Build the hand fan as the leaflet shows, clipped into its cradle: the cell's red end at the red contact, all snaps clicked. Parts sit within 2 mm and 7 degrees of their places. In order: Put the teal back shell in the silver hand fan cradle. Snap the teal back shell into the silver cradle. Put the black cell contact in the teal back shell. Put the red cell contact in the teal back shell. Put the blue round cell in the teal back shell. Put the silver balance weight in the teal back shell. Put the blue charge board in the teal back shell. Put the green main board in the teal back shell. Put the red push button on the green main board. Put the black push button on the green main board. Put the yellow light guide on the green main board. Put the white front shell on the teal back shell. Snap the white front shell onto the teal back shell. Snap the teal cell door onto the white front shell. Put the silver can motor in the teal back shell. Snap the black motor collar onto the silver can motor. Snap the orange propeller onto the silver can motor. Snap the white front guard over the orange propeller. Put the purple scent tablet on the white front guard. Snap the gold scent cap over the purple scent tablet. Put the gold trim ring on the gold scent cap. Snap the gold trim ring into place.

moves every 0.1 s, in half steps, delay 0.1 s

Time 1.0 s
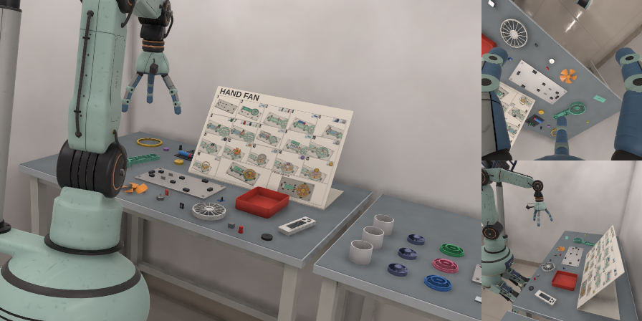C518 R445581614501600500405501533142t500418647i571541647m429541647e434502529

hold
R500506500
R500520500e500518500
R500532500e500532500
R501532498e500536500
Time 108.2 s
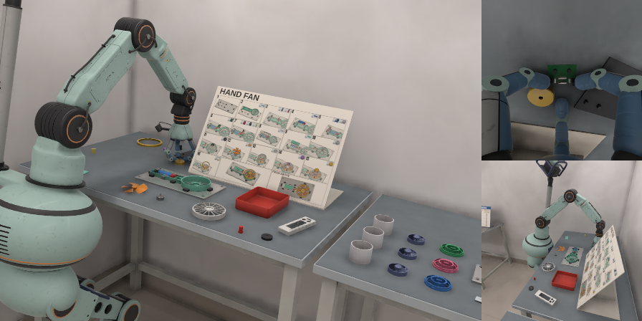C518 R457659736500600500569500572035t500474633i523514633m480512632e421539680

Rt500503499m501499499
Rt500503499i497498499
hold
hold
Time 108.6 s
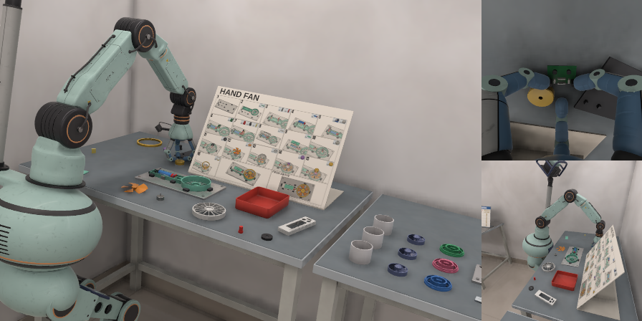C518 R457659736500600500569500572032t500475633i521513632m481511631e421539680

R500498500i498497499
R500494500
R500488500
R500484500
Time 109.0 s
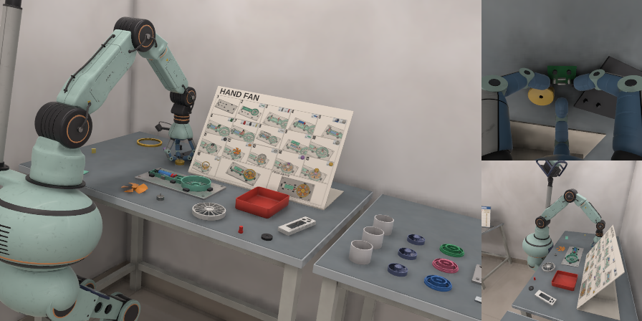C518 R457659736500600500569500572032t500475633i521513632m481511631e420539680

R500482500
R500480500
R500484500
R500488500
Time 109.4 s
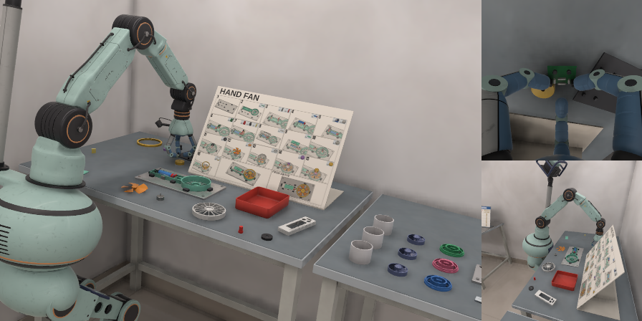C518 R457655736501600500569499572032t500475633i521513632m481511631e420537679

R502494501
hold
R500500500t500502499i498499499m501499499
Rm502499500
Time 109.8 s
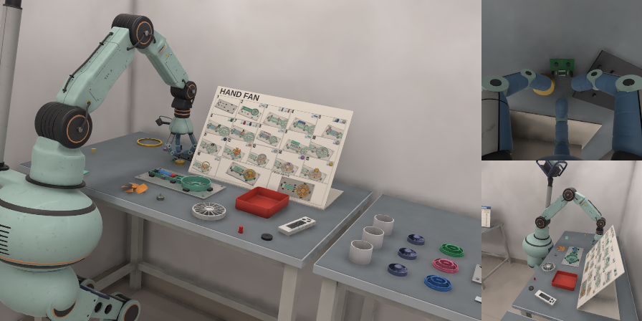C518 R457653736500600500569500572029t500477632i520511631m481511631e419537678

R497500501t500501501i499500501m500500501
R489502502t500498502i502501502m498502502
R479504505t500494501i506503501m494504501
R471510509500502500500t500491500i508505500m492505500
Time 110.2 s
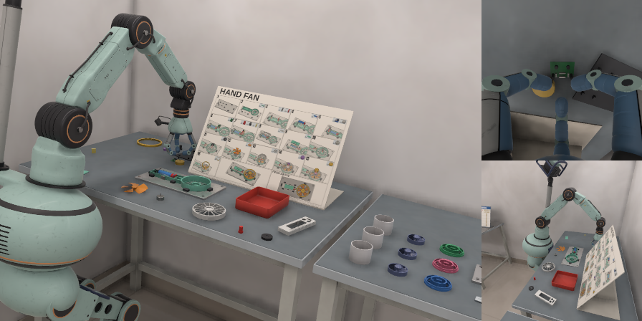C518 R456654736500600500569499572029t500477633i519511632m481511632e419536678

R471516509i507504500m493504500
R483522505
R495524502
R500520500
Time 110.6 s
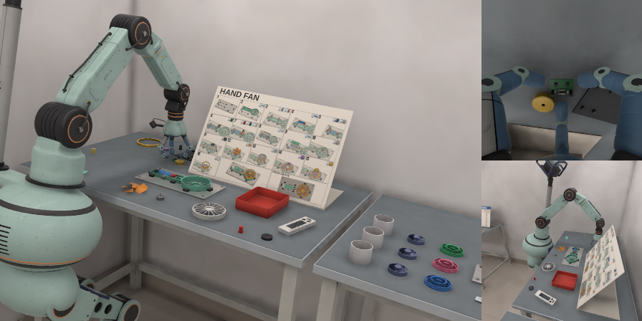C518 R451657737501600500570500572046t500469632i527515632m474515632e417537680

R498514499
R496508501
R490504503
R489500502
